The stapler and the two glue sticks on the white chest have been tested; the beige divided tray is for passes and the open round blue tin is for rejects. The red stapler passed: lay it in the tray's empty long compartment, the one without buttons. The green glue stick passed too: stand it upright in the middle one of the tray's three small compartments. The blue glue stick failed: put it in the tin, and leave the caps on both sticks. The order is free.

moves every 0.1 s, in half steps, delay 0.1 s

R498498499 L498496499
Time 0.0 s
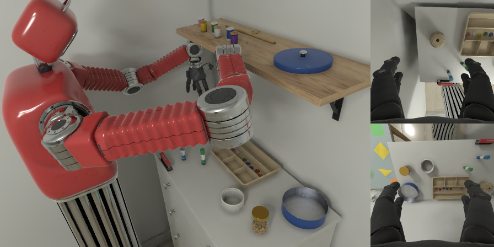C533 R522636448500600500457500590126t518426647i518574647m482574647r482426647e510575367 L498662556500600500544500410126t518574647i518426647m482426647r482574647e422632548

R492502506500498500500t500504500i500496500m500496500r500504500
R484508515501496498500t500507500i500493500m500493500r500507500
R473516528501492496500t500510500i500490500m500490500r500510500
R462524542504486495500t500510500i500490500m500490500r500510500
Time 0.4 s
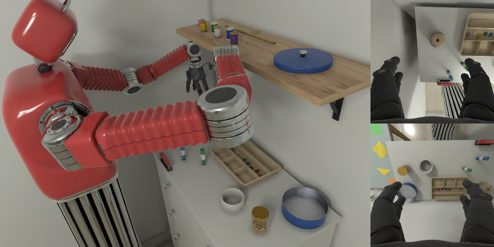C533 R521637451501600500455500589121t518431647i518568647m482568647r482432647e510575368 L498662556500600500544500410126t518574647i518426647m482426647r482574647e422632548

R450534552505482493500t500509500i500489500m500489500r500511500
R442540562505480491500t500507500i500489500m500489500r500511500
R440544568505478491500t500505500i500489500m500489500r500511500
R436546571507476492500t500505500i500489500m500489500r500511500
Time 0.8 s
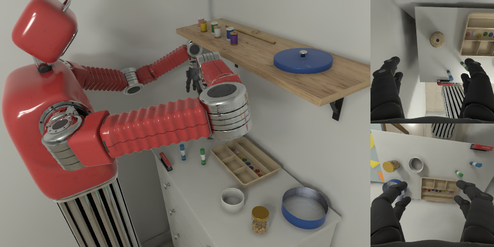C533 R510646463506600504443500582097t518443647i518555647m482555647r482445647e511578378 L498662556500600500544500410126t518574647i518426647m482426647r482574647e422632548

R437544569509476493500t500506500i500489500m500489500r500511500 L498498499
R437546569509476493500t500507500i500489500m500489500r500511500e494520570
R438544567509478493500t500508500i500489500m500489500r500511500
R438546567509476493500t500509500i500489500m500489500r500511500
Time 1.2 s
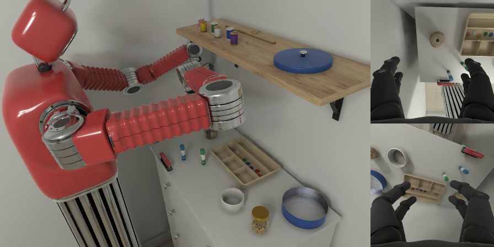C533 R497656479510599510429500571077t518450647i518543647m482543647r482457647e511583393 L499662556500600500544500410126t518574647i518426647m482426647r482574647e422632548

R438552565509476493500t500509500i500488500m500488500r500512500
R443550565509478493500t500509500i500489500m500489500r500511500
R444556561509478493500t500509500i500495500m500495500r500505500
R447564558510476495500t500510500i500495500m500495500r500505500e479538554
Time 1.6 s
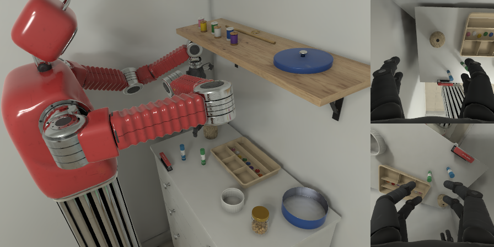C533 R486666492513598517419500559056t518459647i518531647m482531647r482469647e508590408 L498662556500600500544500410126t518574647i518426647m482426647r482574647e422632548

R451572553510476495500t500511500
R458576547510476495500t500504499i500492498m500492498r500508498
R466576535510478495500t500513496i500479493m500479493r500521493
R478568520510484497500t500502500i500501500m500501500r500499500
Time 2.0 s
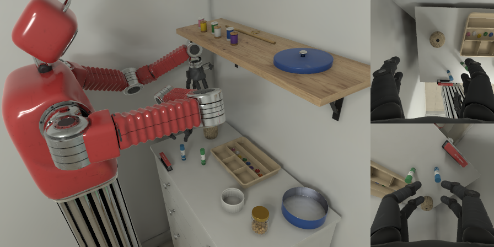C533 R475684506512596527409500541037t518471647i518524646m482524646r482476646e503600419 L498662556500600500544500410126t518574647i518426647m482426647r482574647e422632548

R486556510507488498500
R494540504505492498500t500497502
R497528503503494499500i500505501m500505501r500495501e494514504
R497516501
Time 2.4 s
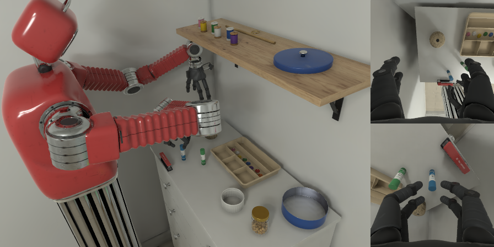C533 R472696508511594532406500534036t518473647i518526647m482526647r482474647e500609421 L498662556500600500544500410126t518574647i518426647m482426647r482574647e422632548

R498504499
R499500497
hold
hold
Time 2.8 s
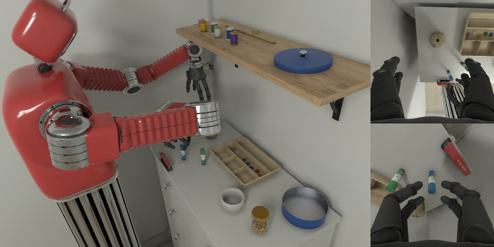C533 R473698508511594532406500533036t518474647i518526647m482526647r482474647e499610422 L498662556500600500544500410126t518574647i518426647m482426647r482574647e422632548

hold
hold
R498496499
R496494499
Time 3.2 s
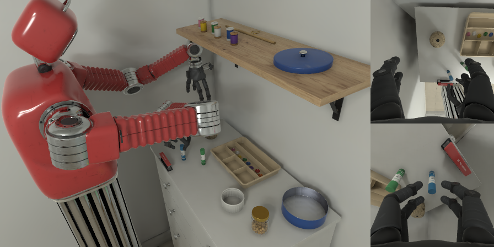C533 R473698508511594532406500533036t518474647i518526647m482526647r482474647e500610422 L498662556500600500544500410126t518574647i518426647m482426647r482574647e422632548

hold
hold
R498498499
R500510500
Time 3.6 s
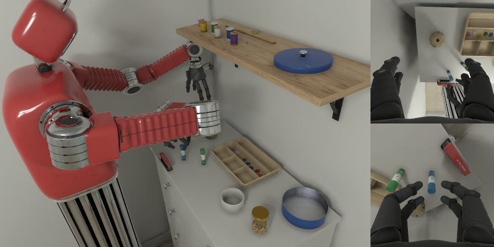C533 R472698508511594532406500533036t518474647i518526647m482526647r482474647e500610422 L498662556500600500544500410126t518574647i518426647m482426647r482574647e422632548

R499524502
R499540502
R500550500
R499546497
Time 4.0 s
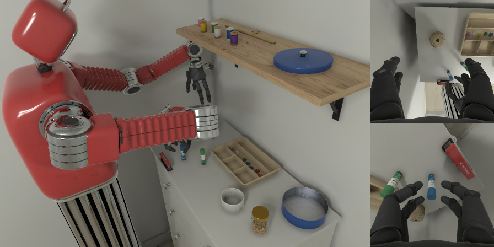C533 R473705509511594532406500533036t518474647i518526647m482526647r482474647e498613422 L498662556500600500544500410126t518574647i518426647m482426647r482574647e422632548

R498530499e492516506
R498518499
R498508499
R498504499
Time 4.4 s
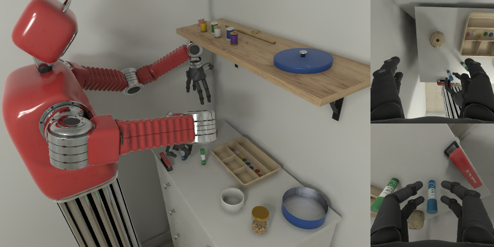C533 R473711509511594532406500533036t518474647i518526647m482526647r482474647e496618423 L498662556500600500544500410126t518574647i518426647m482426647r482574647e422632548

hold
hold
hold
Rm500491501r500509501
